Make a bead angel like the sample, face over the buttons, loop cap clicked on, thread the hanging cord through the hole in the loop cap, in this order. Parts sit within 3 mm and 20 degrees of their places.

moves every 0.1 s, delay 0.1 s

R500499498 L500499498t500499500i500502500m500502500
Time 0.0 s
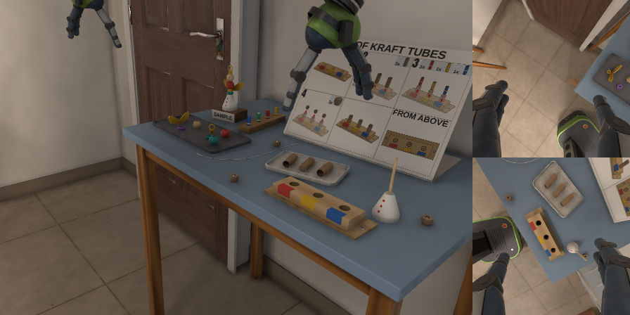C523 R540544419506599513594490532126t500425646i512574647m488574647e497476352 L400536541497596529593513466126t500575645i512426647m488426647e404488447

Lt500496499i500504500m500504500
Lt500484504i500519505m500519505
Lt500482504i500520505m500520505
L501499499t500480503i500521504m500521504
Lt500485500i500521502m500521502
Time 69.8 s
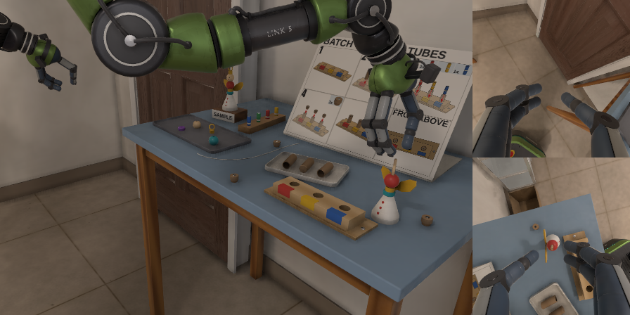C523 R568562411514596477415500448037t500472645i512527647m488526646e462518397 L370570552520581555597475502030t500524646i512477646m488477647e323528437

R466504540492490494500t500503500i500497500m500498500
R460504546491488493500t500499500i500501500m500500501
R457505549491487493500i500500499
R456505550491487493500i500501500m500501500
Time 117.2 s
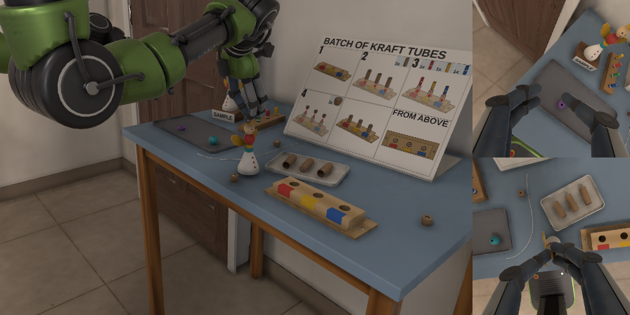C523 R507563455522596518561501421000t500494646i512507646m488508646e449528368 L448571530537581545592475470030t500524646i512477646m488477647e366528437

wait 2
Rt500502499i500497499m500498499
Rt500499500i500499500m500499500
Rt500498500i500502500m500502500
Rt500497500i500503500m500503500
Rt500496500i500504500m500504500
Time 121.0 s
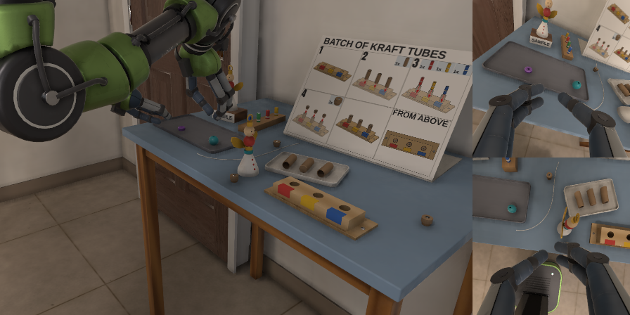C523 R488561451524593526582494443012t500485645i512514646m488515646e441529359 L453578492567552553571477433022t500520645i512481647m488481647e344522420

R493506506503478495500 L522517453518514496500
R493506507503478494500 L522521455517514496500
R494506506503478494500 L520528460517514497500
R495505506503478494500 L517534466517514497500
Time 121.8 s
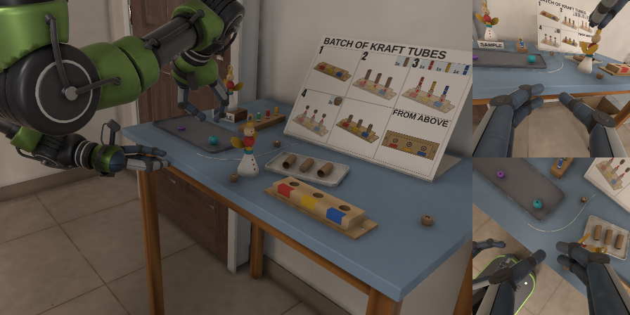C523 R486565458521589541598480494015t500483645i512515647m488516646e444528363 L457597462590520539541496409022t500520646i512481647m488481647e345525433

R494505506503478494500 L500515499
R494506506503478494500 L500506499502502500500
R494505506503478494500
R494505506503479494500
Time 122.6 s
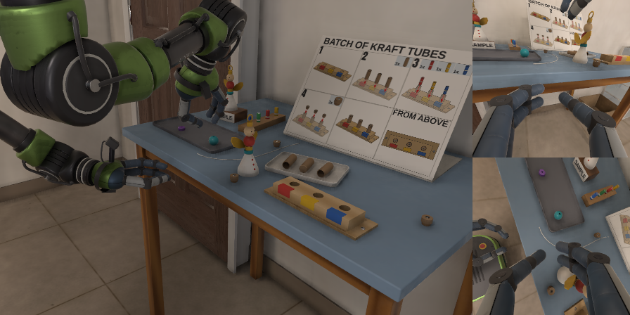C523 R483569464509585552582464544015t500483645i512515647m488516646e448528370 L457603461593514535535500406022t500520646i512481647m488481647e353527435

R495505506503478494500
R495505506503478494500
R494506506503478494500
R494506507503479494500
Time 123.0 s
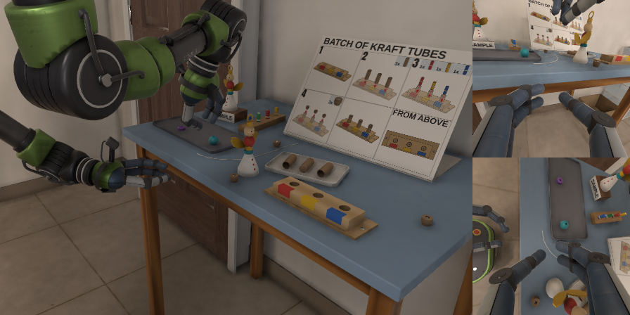C523 R482572467500584555561457566015t500483645i512515647m488516646e450527375 L457603461593514535535500406022t500520646i512481647m488481647e353527435

R494505507503479494500
R495505507503478494500
R494505507503478494500
R494506507503478494500
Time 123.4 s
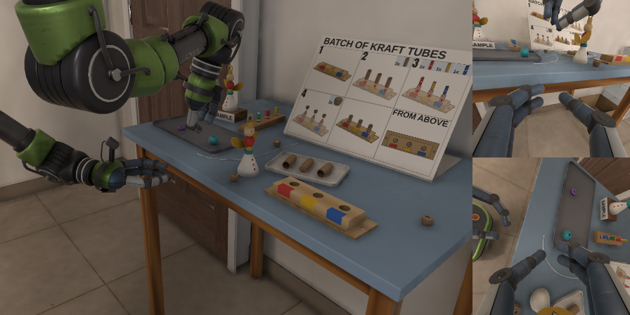C523 R481574470493583555541452578015t500483645i512515647m488516646e451526378 L457603461593514535535500406022t500520646i512481647m488481647e353527435

R494506506503479494500
R495506506503478494500
R495506506503478493500
R494506507503478493500
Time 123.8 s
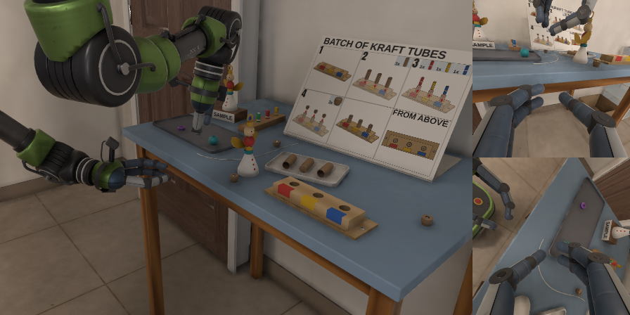C523 R479576474485584553515449585015t500483645i512515647m488516646e452525382 L457603461593514535535500406022t500520646i512481647m488481647e353527435

R494505507503479494500
R494506506503479494500
R495506506503478494500
R495506506504478494500
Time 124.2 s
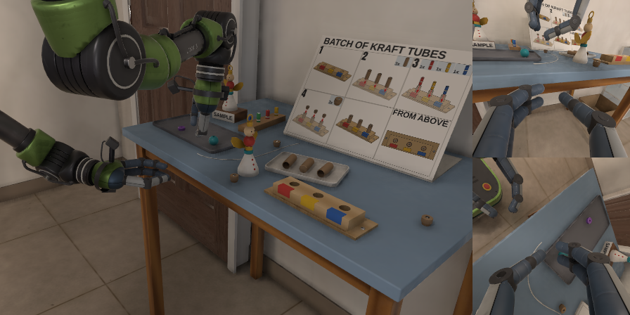C523 R478578477478585549487448584015t500483645i512515647m488516646e453524385 L457603461593514535535500406022t500520646i512481647m488481647e353527435

R495507506504478494500
R495508505503479494500
R495509505502483495500
R496510504502487496500
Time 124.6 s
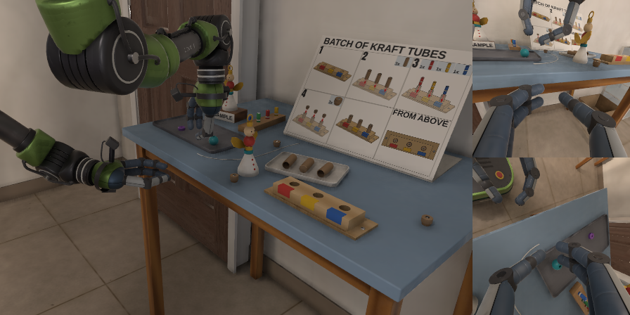C523 R477581479472586543460449576015t500483645i512515647m488516646e453523389 L457603461593514535535500406022t500520646i512481647m488481647e353527435

R498508502
hold
hold
hold
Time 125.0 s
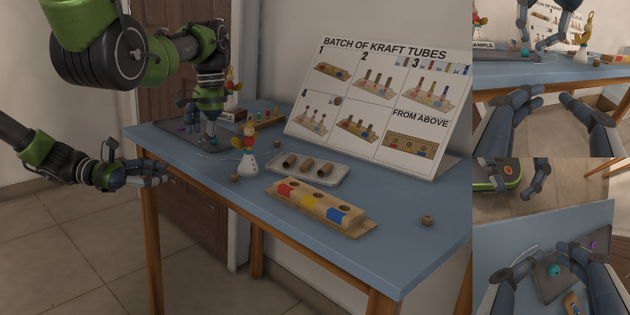C523 R477584481471587540450450571015t500483645i512515647m488516646e453523390 L457603461593514535535500406022t500520646i512481647m488481647e353527435

R499505500
R499512500
R499517500501500500500
R500517500
R500514500
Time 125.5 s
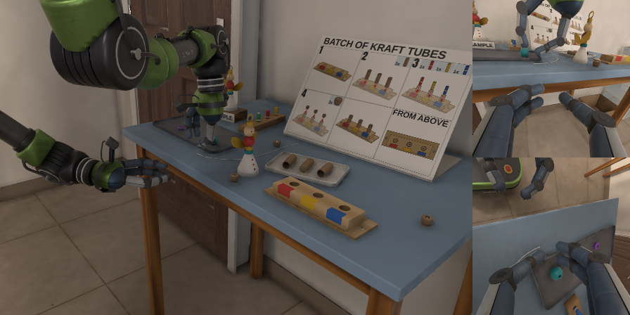C523 R477588481471587540450450571015t500483645i512515647m488516646e453522391 L457603461593514535535500406022t500520646i512481647m488481647e353527435

R500510500
R500506499
R500502498
R499500491
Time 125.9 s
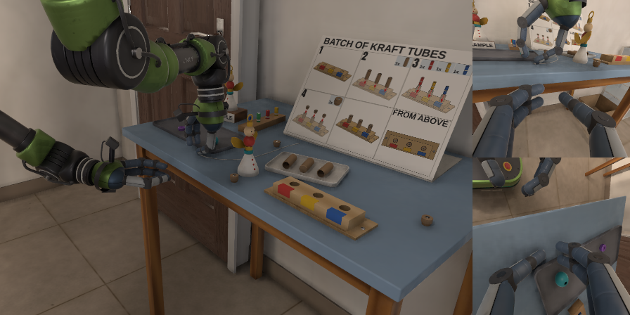C523 R477592481471587541450450570015t500483645i512515647m488516646e454522391 L457603461593514535535500406022t500520646i512481647m488481647e353527435

R498500483
R496501474
R496500471t500498501
R496500472
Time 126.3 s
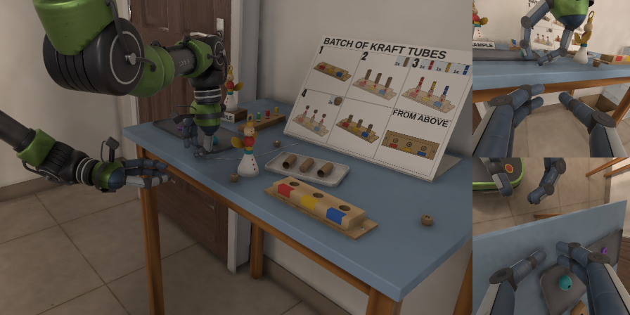C523 R474592476471587541450450570014t500484645i512515647m488516646e451525384 L457603461593514535535500406022t500520646i512481647m488481647e353527435

R497500478
R498500486 L500500500
Rt500497501
hold
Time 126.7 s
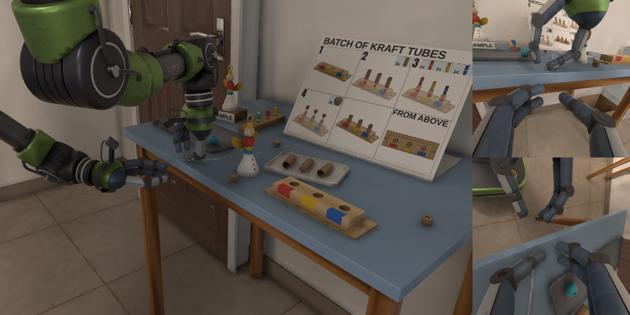C523 R471592470471587541450450570015t500484645i512515647m488516646e449526379 L457603461593514535535500406022t500520646i512481647m488481647e353527435

R500501499
hold
R501499499
R503492501500501500500
R506485502500503500500t500496501
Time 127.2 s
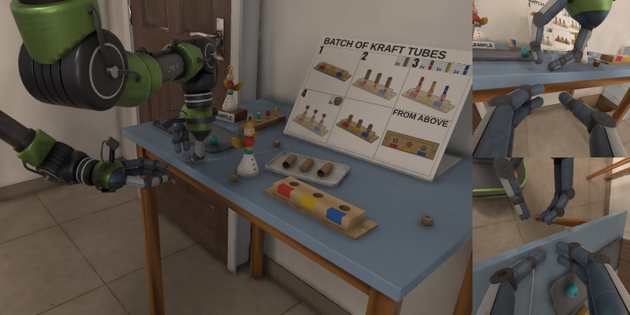C523 R471592470471587541450450570015t500484645i512515647m488516646e449526379 L457603461593514535535500406022t500520646i512481647m488481647e353527435

R508485504500509500500t500498501
R508490504500516500500t500501500
R508495504500520500500
R508497504500522500500t500502499
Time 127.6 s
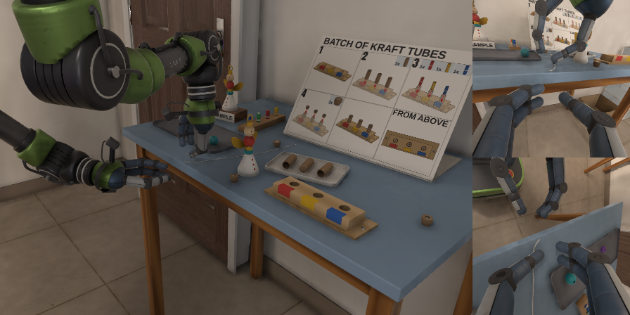C523 R474588470477587544459450577017t500481646i512515647m488516646e449526379 L458603461593514535535500406022t500520646i512481647m488481647e353527435

R508498504500522500500
R508499504500522500500
R508500504500522500500
R509500504500523500500
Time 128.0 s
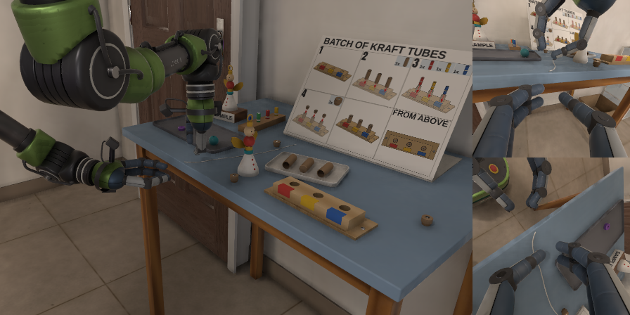C523 R478587471488587548479450584015t500483645i512515647m488516646e449526379 L457603461593514535535500406022t500520646i512481647m488481647e353527435

R508499504500523500500
R508499504500522500500
R508499505500522500500
R508499505500522500500
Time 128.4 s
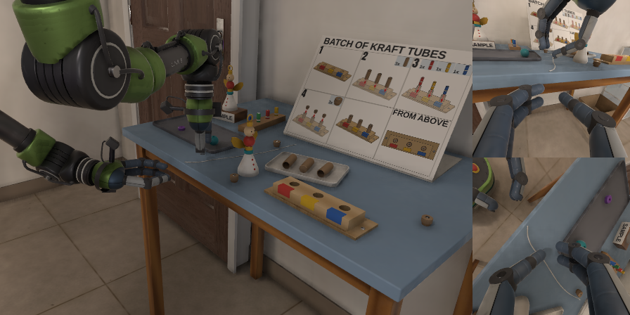C523 R481587472502587550503450587015t500483645i512515647m488516646e449526379 L457603461593514535535500406022t500520646i512481647m488481647e353527435

R509499505500522500500
R508500504500522500500
R508500504500523500500
R508499505501523500500
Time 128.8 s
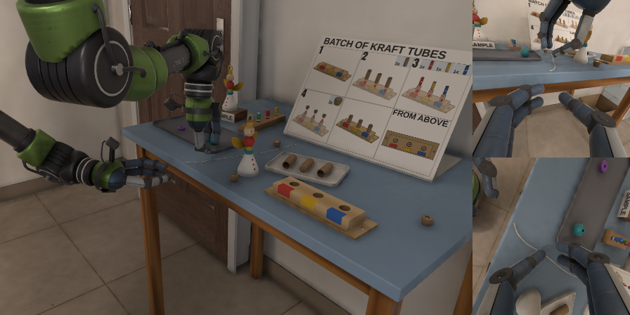C523 R485587473515587547527450583015t500483645i512515647m488516646e450526381 L457603461593514535535500406022t500520646i512481647m488481647e353527435

R508499505501522500500
R508499505500522500500
R508499505500522500500
R508499506500522500500
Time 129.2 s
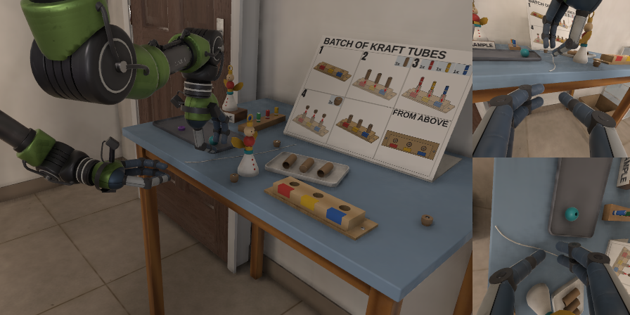C523 R489587474528587541548450572015t500483645i512515647m488516646e451525383 L457603461593514535535500406022t500520646i512481647m488481647e353527435

R509499505500522500500
R509500505500522500500
R509499505500523500500
R509499506500522500500
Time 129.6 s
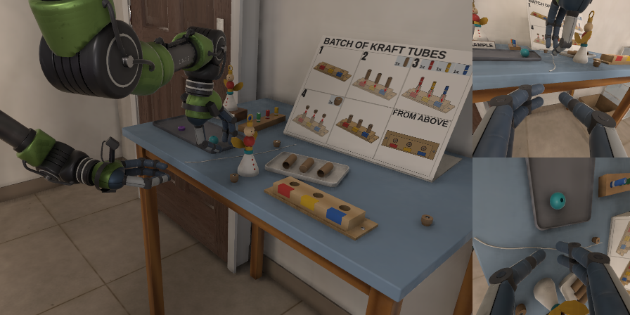C523 R493587475540587530568450553015t500483645i512515647m488516646e452524387 L457603461593514535535500406022t500520646i512481647m488481647e353527435

R508499505500522500500
R508499505501521500500
R505499503501515500500
hold
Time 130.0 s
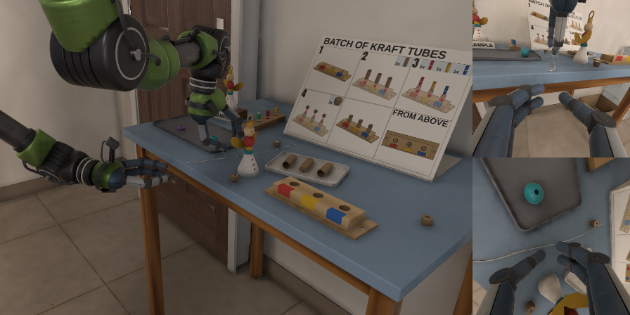C523 R497587476546587519580450533015t500483645i512515647m488516646e454522391 L457603461593514535535500406022t500520646i512481647m488481647e353527435

hold
R500499499
hold
R500500499
R499506498500499500500
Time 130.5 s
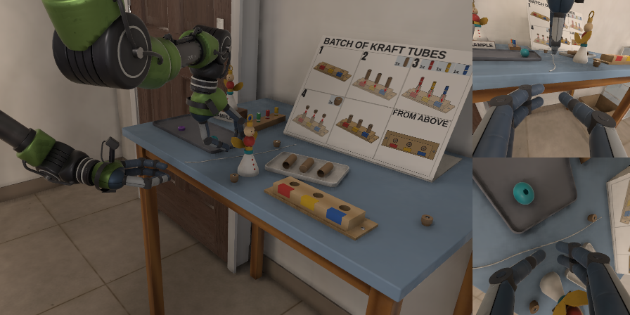C523 R498587476547587517581450530015t500483645i512515647m488516646e454522391 L457603461593514535535500406022t500520646i512481647m488481647e353527435

R497512497500498500500
R497514497
R498511497
R499506498500499500500
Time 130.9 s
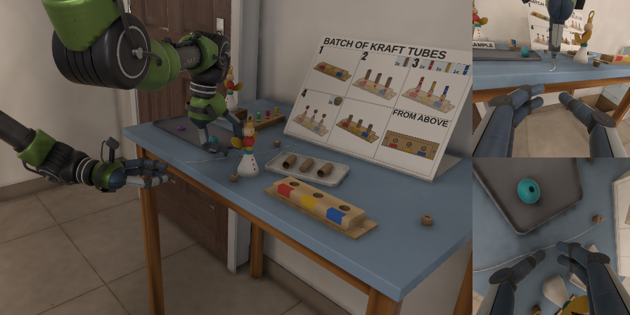C523 R497591475547587518581450532015t500483645i512515647m488516646e454522391 L457603461593514535535500406022t500520646i512481647m488481647e353527435

R499503498
R494501495
R489500491
R482500486t500498501
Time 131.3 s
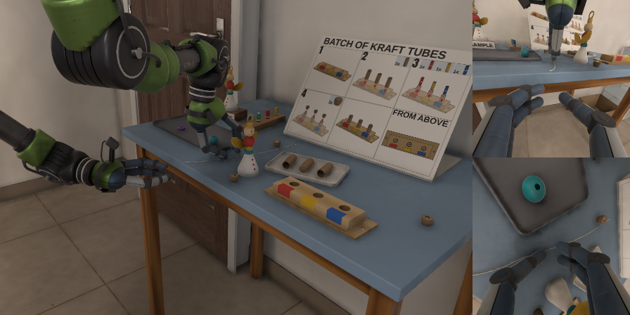C523 R496592475547587518580450532014t500485645i512515647m488516646e454522391 L457603461593514535535500406022t500520646i512481647m488481647e353527435

R478500482t500497501
R475500481
R475500481
R476500482t500496501
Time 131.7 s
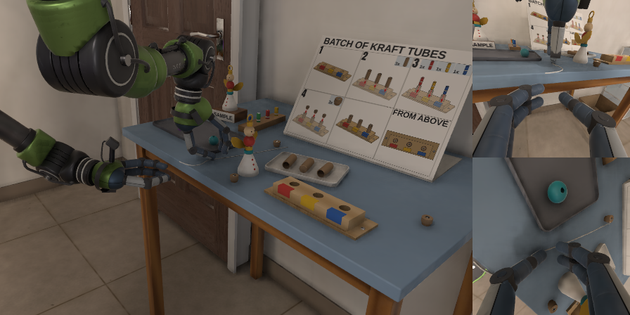C523 R487592472547587518580450532014t500485645i512515647m488516646e450524386 L457603461593514535535500406022t500520646i512481647m488481647e353527435

R477500482
R481500485
R485500488t500496502
R491500492
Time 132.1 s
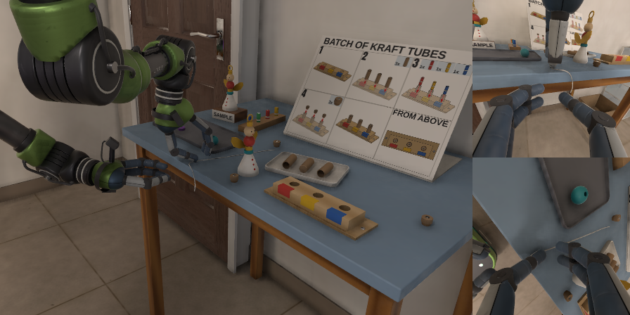C523 R478592469547587518580450532015t500484645i512515647m488516646e447526381 L457603461593514535535500406022t500520646i512481647m488481647e353527435

hold
Rt500496501
hold
Rt500495501
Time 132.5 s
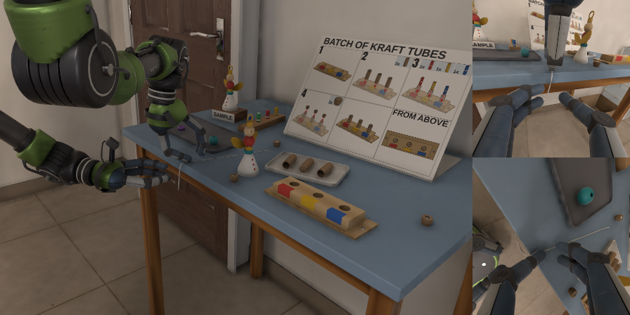C523 R475592468547587518580450532015t500484646i512515647m488516646e446526380 L457603461593514535535500406022t500520646i512481647m488481647e353527435

hold
hold
hold
hold
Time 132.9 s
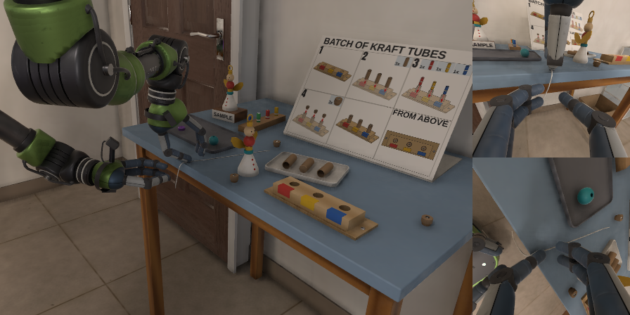C523 R475592468547587518580450532015t500483645i512515647m488516646e446526380 L457603461593514535535500406022t500520646i512481647m488481647e353527435

hold
hold
Rt500495501
hold
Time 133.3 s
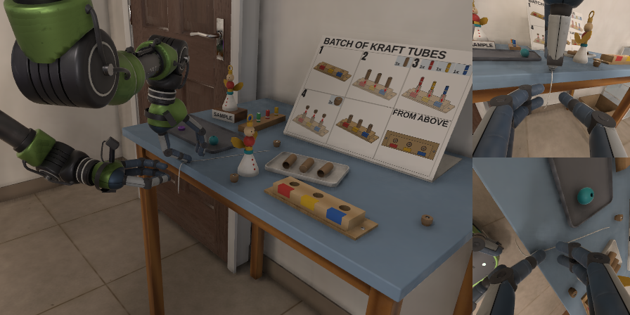C523 R475592468547587518580450532015t500483645i512515647m488516646e446526380 L457603461593514535535500406022t500520646i512481647m488481647e353527435

hold
hold
hold
hold
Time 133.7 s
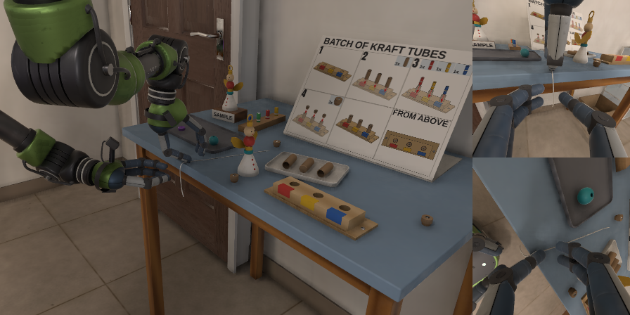C523 R475592468547587518580450532016t500483645i512515647m488516646e446526380 L457603461593514535535500406022t500520646i512481647m488481647e353527435

hold
hold
hold
hold
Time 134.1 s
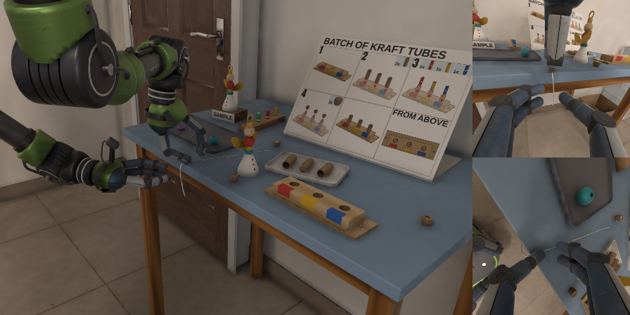C523 R475592468547587518580450532016t500483645i512515647m488516646e446526380 L457603461593514535535500406022t500520646i512481647m488481647e353527435

Rt500495502
hold
hold
hold
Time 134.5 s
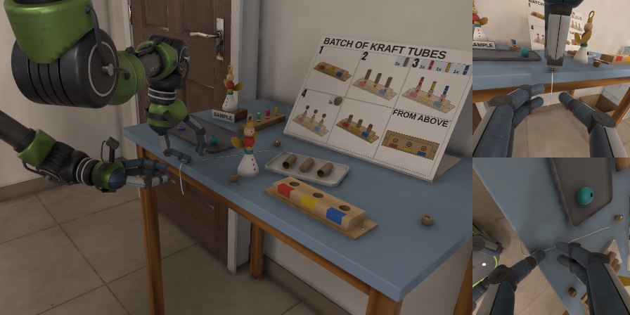C523 R475592469547587518580450532016t500483646i512515647m488516646e446526380 L457603461593514535535500406022t500520646i512481647m488481647e353527435

hold
hold
Rt500496501
hold
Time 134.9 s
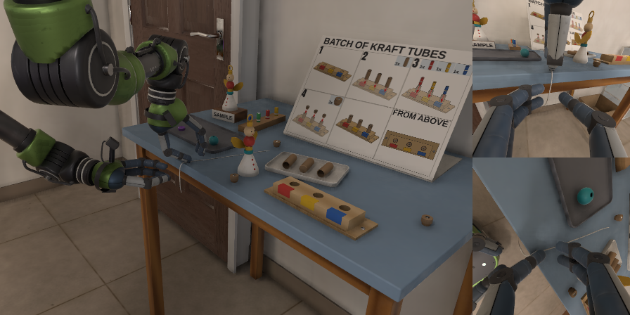C523 R475592468547587518580450532016t500483646i512515647m488516646e446526380 L457603461593514535535500406022t500520646i512481647m488481647e353527435

hold
hold
hold
hold
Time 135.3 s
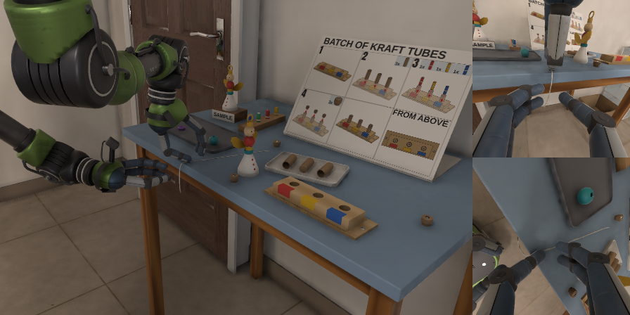C523 R475592468546587518580450532015t500483646i512515647m488516646e446526380 L457603461593514535535500406022t500520646i512481647m488481647e353527435

hold
hold
hold
hold
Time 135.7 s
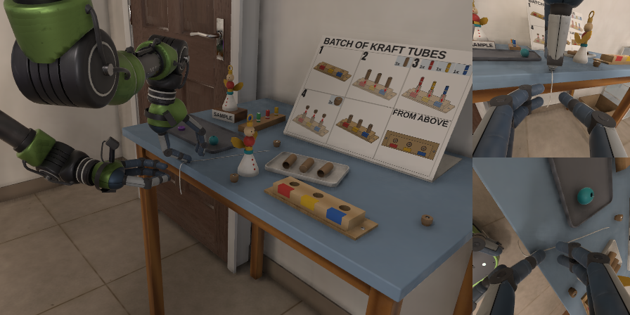C523 R475592468546587518580450532015t500483646i512515647m488516646e446526380 L457603461593514535535500406022t500520646i512481647m488481647e353527435

hold
hold
Rt500495501
hold
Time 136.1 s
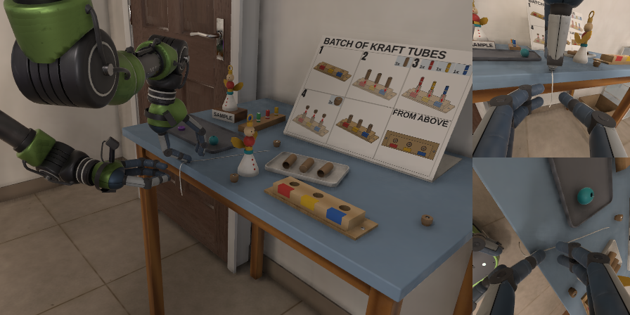C523 R475592468546587518580450532015t500483646i512515647m488516646e446526380 L457603461593514535535500406022t500520646i512481647m488481647e353527435

hold
hold
hold
hold
